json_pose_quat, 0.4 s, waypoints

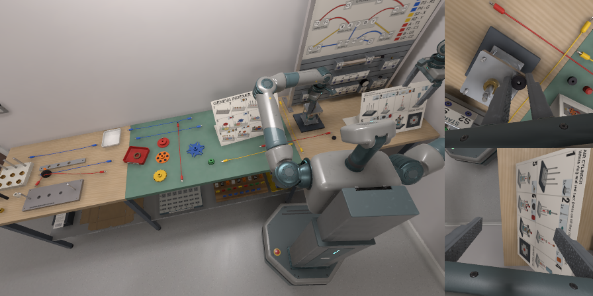R 487 -465 345, 0 0 -100, 100 1 0, 128. L 592 -26 157, 0 0 -100, -77 63 0, 25. Base. Camera -381 449 1192, 58 6 -82, -1 -100 -8
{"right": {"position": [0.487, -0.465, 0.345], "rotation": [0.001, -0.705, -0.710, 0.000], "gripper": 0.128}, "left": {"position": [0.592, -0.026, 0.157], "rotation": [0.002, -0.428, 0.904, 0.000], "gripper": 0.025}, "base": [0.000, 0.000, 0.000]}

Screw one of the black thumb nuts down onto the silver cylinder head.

{"left": {"position": [0.592, -0.026, 0.156], "rotation": [0.001, 0.074, 0.997, 0.000], "gripper": 0.001}}
